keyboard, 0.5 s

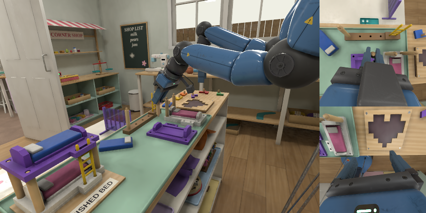R 207 158 893, -1 100 0, 33 0 94, 94. L -20 201 700, -45 81 38, 65 0 76, 15. Camera 329, -1 32 95, 100 5 0

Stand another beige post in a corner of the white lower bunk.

L> d113 r5 s3 e19 x8
